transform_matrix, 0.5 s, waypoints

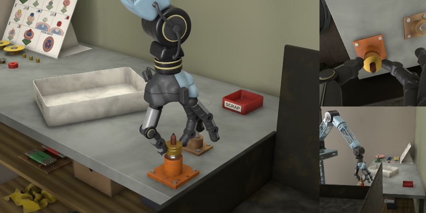R 777 -148 90, 6 0 -100, 100 3 6, 34, tips 0 -30 175, 30 96 176, 0 27 177, -30 96 176. Camera 277 -994 603, 44 80 -40, 87 -49 -1
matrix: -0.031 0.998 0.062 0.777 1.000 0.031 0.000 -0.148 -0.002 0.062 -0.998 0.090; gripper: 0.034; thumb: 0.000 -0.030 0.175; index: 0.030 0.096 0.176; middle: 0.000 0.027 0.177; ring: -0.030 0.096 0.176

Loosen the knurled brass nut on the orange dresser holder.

matrix: -0.853 0.522 0.034 0.777 0.523 0.851 0.057 -0.151 0.000 0.066 -0.998 0.091; gripper: 0.020; thumb: 0.000 -0.012 0.169; middle: 0.000 0.001 0.167; ring: -0.030 0.095 0.176
